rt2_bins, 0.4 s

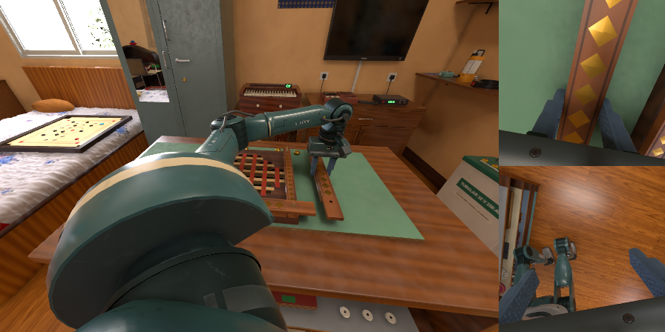R 351 -328 1141, 0 0 -100, 0 -100 0, 110. L 495 450 846, 0 1 -100, -86 51 0, 40. Base. Head 66 35. Camera 66 81 1227, 34 75 -57, 91 -41 0

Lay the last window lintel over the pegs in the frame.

0 128 128 128 128 128 128 0 112 151 176 128 128 169 184 128 128 128 128 128
